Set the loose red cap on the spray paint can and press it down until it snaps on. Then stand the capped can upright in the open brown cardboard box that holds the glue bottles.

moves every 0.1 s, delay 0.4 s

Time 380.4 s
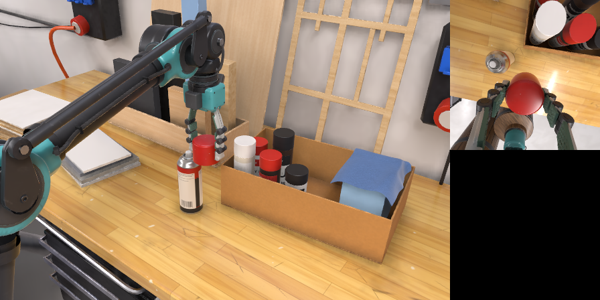C529 R484617468501600499582499443065

R497499503
hold
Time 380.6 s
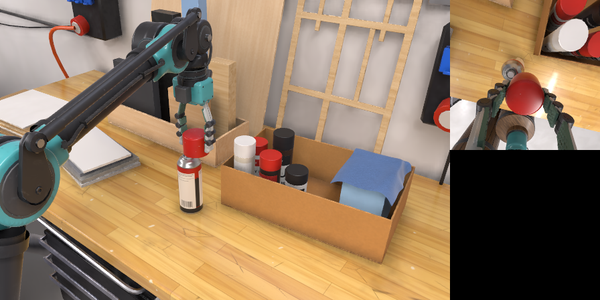C529 R478618477501600499584498446065

hold
hold
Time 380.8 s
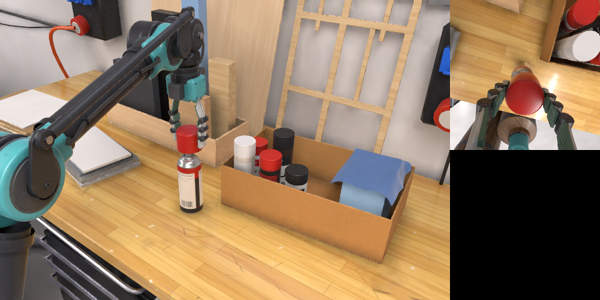C529 R475619481501600499584499446065

hold
R500498498
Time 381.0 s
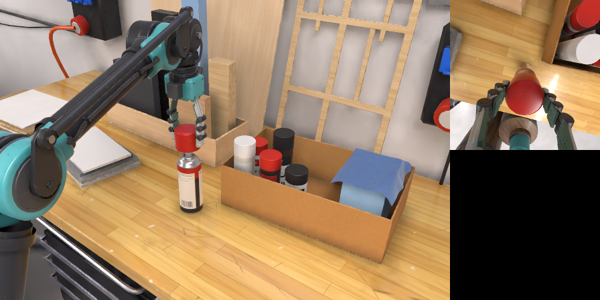C529 R475619482501600500584499446065

R500498497
hold
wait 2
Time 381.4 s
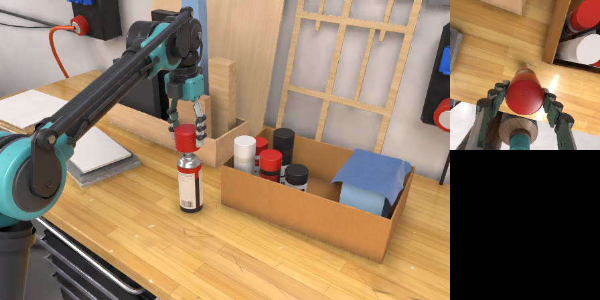C529 R475619482501600500584499446065

R500505499501500501500
R500512499
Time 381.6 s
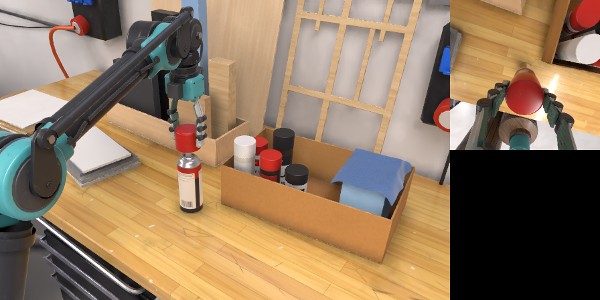C529 R475618481501600500584499446065

R500517498
R499520498
R499517499
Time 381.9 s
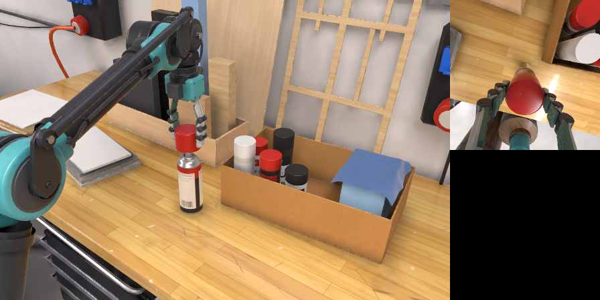C529 R475619481501600500584499446065

R499511499500500500540
R499505499500500500540
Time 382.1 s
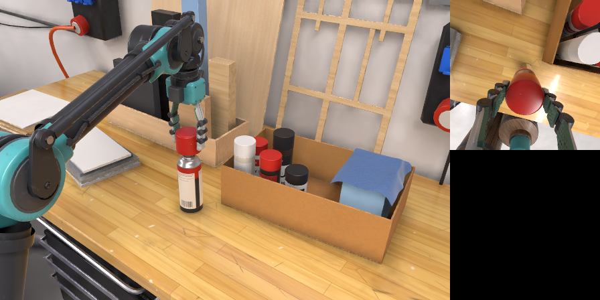C529 R476622481500600500584500446065

R499501499500500500540
R500501499500500500540
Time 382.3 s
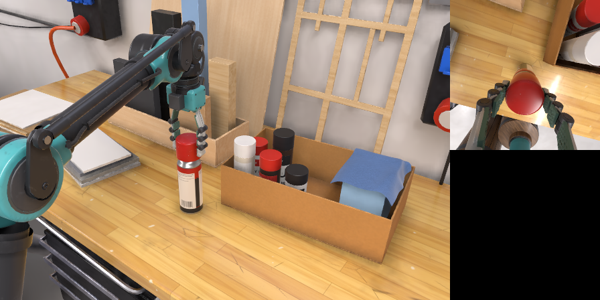C529 R476627481500600500584500446065

R500503499500500500540
R499508499500500500540
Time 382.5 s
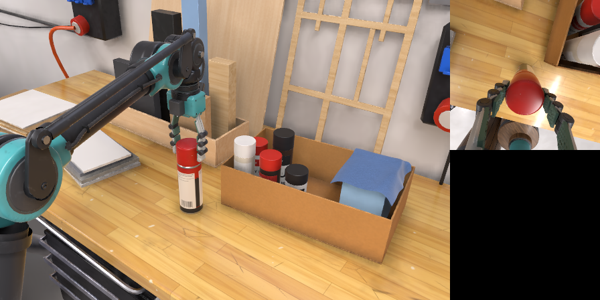C529 R475629481500600500584500446065

R499515498500500500536
R499525499
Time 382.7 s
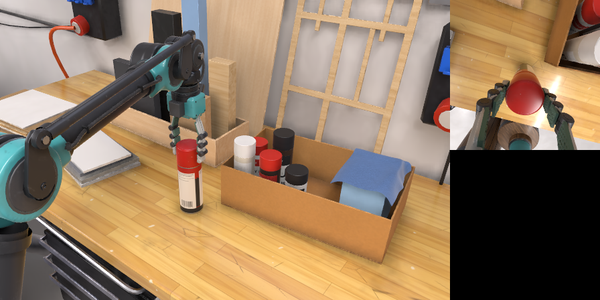C529 R475630481500600500584500446066

R499531499
R499530499
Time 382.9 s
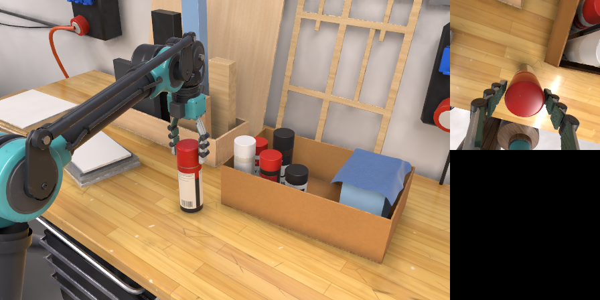C529 R476632481500600500584500446093

R499525498
R499518499
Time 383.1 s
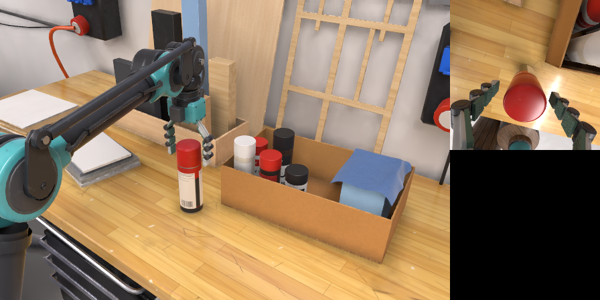C529 R476635481500600500584500446105

R499512499
R500509499
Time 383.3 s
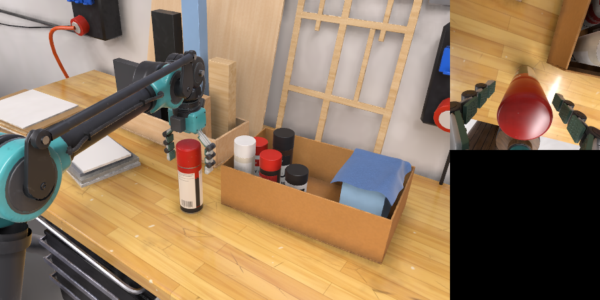C529 R475643481500600500584500446116

R500510499
R500512500
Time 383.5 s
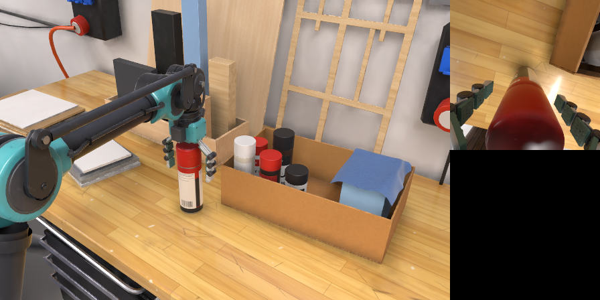C529 R475648481500600500584500446116

R500514500
hold
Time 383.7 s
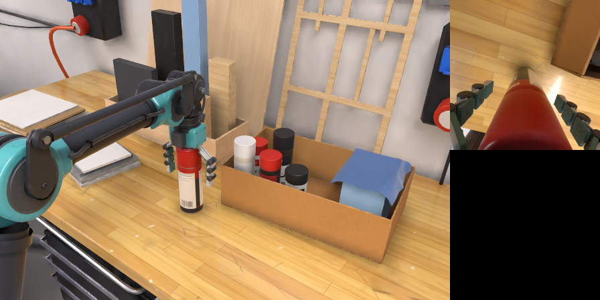C529 R475650481500600500584500446116

hold
R500503500
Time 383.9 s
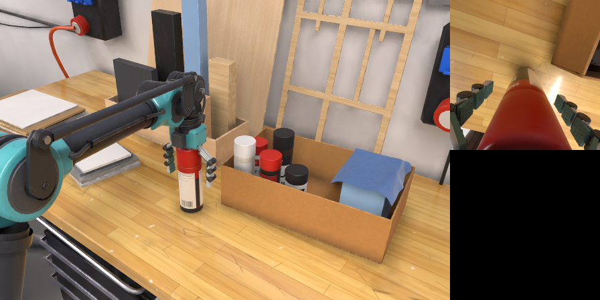C529 R475650481499600500584500446116

R500493500501499499500
R500488500506499495500
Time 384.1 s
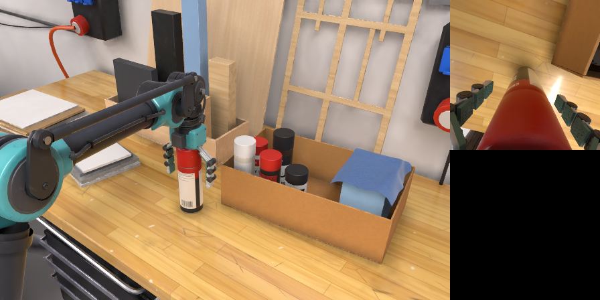C529 R475651481499600500584501446116

R500488499511500492500
R499488497514500491500
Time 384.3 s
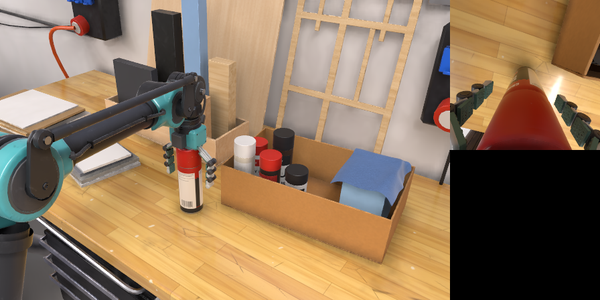C529 R475650481499600500584501446116

R499490498514500491500
R499491499513500491500
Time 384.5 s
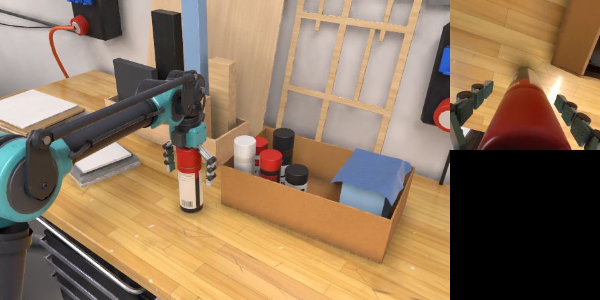C529 R476649481502600503584500446116

R499492499513500491460
R499494498514500491460
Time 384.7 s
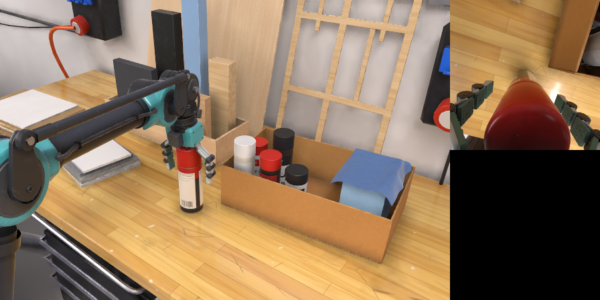C529 R475646481508599513584500446116

R499496498514500491460
R499497499513500491500
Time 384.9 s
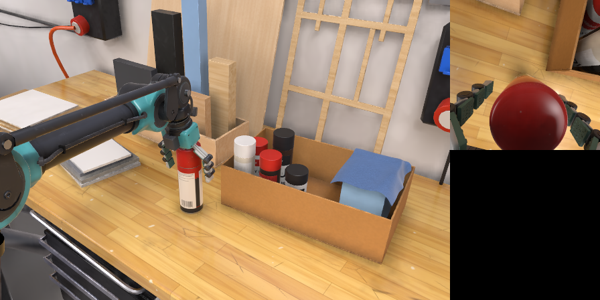C529 R475645481514596523584500446116

R500498499512500491460
R500498499508500495460
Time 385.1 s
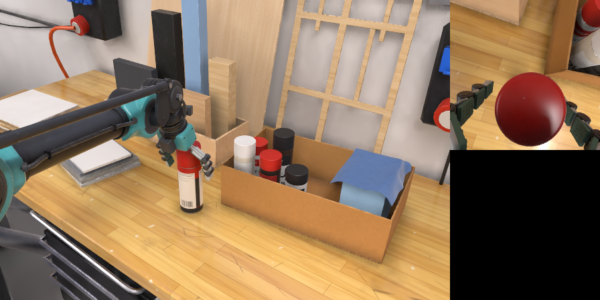C529 R475644481521592533584500446116

R499498499503500498470
R499499499
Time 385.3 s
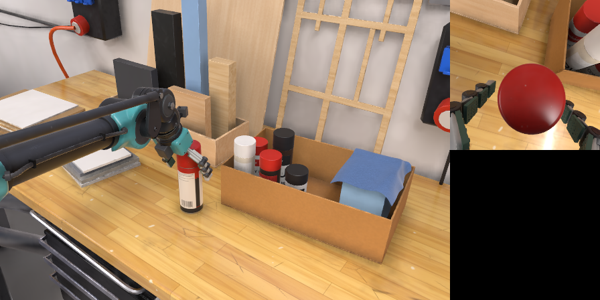C529 R475644481526587541584500446098

hold
hold
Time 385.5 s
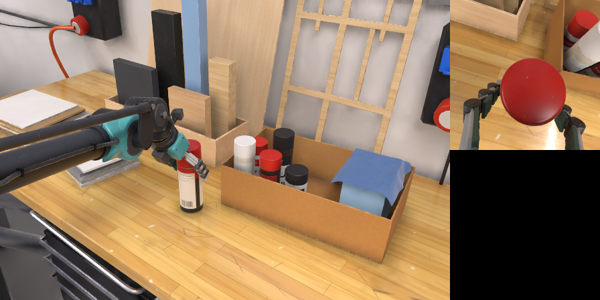C529 R475643481530583547584500446076

hold
R502489498
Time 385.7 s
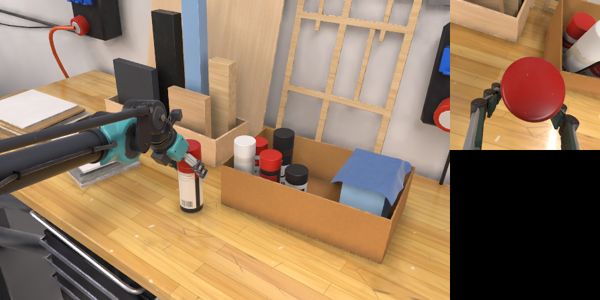C529 R475643481531583547584500446066

R506478495
R515468490
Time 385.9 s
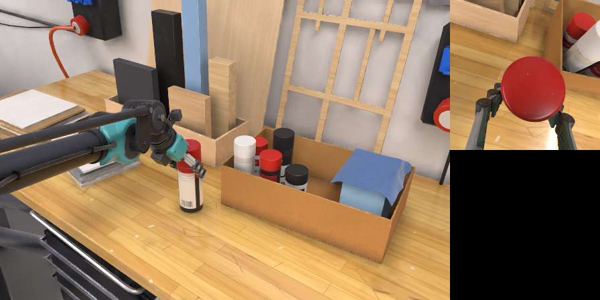C529 R475643481531583547584500446066

R523461485
R529457482
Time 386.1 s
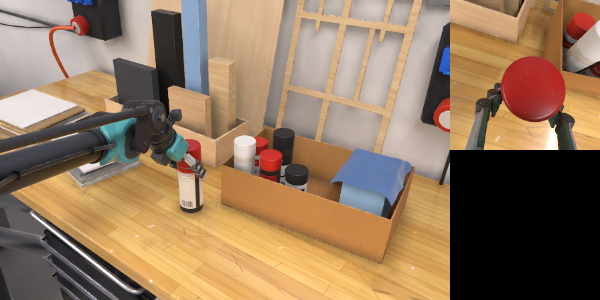C529 R476642481531583547584500446066

R531455481
R532455481
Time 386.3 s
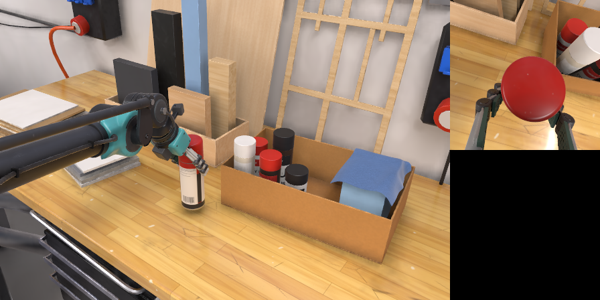C529 R479636479530583547584500446066

R531456481
R533457482
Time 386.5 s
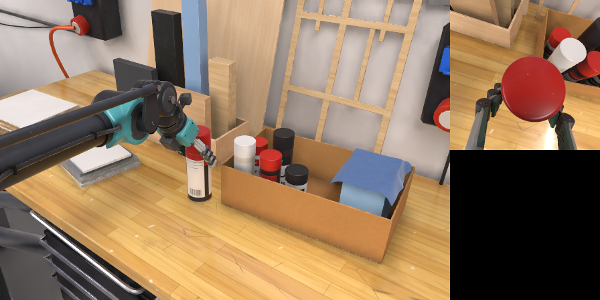C529 R485627476530583547585500447066

R536459484
R540463488
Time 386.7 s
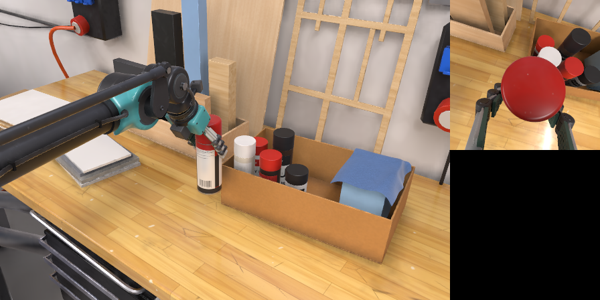C529 R492618472530583547585500447066

R544468493
R549476499
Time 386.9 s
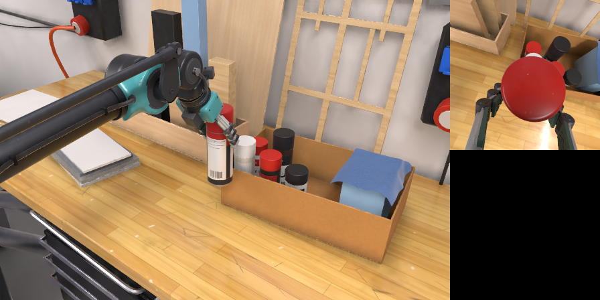C529 R499609468530583547585500447066

R552483505
R552491511
